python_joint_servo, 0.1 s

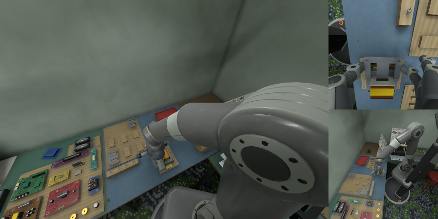R joints -38 6 12 136 -13 41 5, 294 276 60, 2 3 -100, 80 60 3, 89, tips 0 -58 176, 30 99 175, 0 54 178, -30 95 176. Torso joints 666. Base. Camera 21 173 735, 72 14 -68, 20 -98 0
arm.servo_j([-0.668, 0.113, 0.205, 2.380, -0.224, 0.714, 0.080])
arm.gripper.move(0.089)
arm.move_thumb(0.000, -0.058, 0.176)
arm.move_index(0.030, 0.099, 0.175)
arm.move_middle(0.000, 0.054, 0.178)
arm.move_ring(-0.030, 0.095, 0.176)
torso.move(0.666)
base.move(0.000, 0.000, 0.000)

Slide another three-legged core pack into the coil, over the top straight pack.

arm.servo_j([-0.633, 0.102, 0.188, 2.391, -0.214, 0.712, 0.023])
arm.gripper.move(0.075)
arm.move_thumb(0.000, -0.028, 0.172)
arm.move_middle(0.000, 0.011, 0.168)
